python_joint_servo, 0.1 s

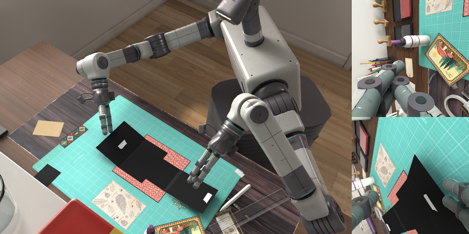R joints 86 8 -48 64 -93 76 -48, 702 139 82, -4 77 -64, -5 -64 -76, 80, tips 0 -49 145, 12 49 147, -12 49 147. L joints -1 73 72 144 -115 113 -122, 454 449 225, 61 46 -65, -51 -39 -76, 0, tips 0 -23 142, 12 -15 155, -12 -17 156. Torso joints 68. Camera 659 868 1029, -18 -61 -77, -98 18 8
right.servo_j([1.497, 0.140, -0.837, 1.117, -1.623, 1.323, -0.845])
right.gripper.move(0.080)
right.move_thumb(0.000, -0.049, 0.145)
right.move_index(0.012, 0.049, 0.147)
right.move_middle(-0.012, 0.049, 0.147)
left.servo_j([-0.020, 1.271, 1.250, 2.519, -2.001, 1.971, -2.125])
left.gripper.move(0.000)
left.move_thumb(0.000, -0.023, 0.142)
left.move_index(0.012, -0.015, 0.155)
left.move_middle(-0.012, -0.017, 0.156)
torso.move(0.068)

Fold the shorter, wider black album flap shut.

right.servo_j([1.498, 0.136, -0.826, 1.113, -1.607, 1.327, -0.840])
right.move_thumb(0.000, -0.048, 0.146)
right.move_index(0.012, 0.048, 0.147)
right.move_middle(-0.012, 0.048, 0.147)
left.move_thumb(0.000, -0.030, 0.137)
left.move_index(0.012, -0.013, 0.156)
left.move_middle(-0.012, -0.016, 0.156)
